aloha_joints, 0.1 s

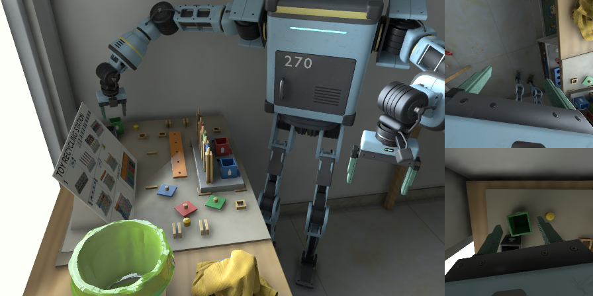R joints 62 92 -92 65 -84 56 -69, 186 -790 96, -19 -18 -97, -69 72 0, 72. L joints 92 37 -74 86 80 -98 47, 535 227 269, 0 0 -100, 0 -100 0, 110. Torso joints 489. Base. Camera 1264 110 771, -79 -30 -54, -35 94 1
[1.609, 0.651, -1.292, 1.509, 1.393, -1.708, 0.824, 1.00, 1.080, 1.611, -1.604, 1.138, -1.467, 0.970, -1.201, 0.66, 0.489, 0.000, 0.000, 0.000]

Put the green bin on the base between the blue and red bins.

[1.609, 0.650, -1.292, 1.508, 1.393, -1.708, 0.824, 1.00, 1.070, 1.600, -1.612, 1.128, -1.459, 0.954, -1.202, 0.66, 0.489, 0.000, 0.000, 0.000]
